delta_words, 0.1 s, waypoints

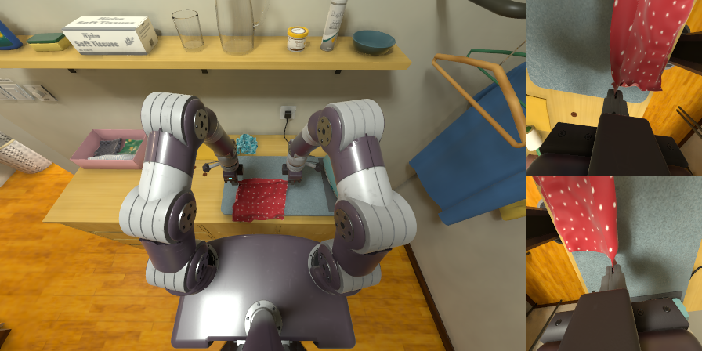R 122 667 394, 1 100 0, 0 0 100, 2. L -125 667 393, 0 100 0, 0 0 -100, 2. Base. Head 0 57. Camera 1682, 0 84 54, 100 0 0

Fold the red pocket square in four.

R right 1 down 19 away 32 tipaway 2 close 2 L down 19 away 32 tipaway 2 close 1 B500500500 E500499
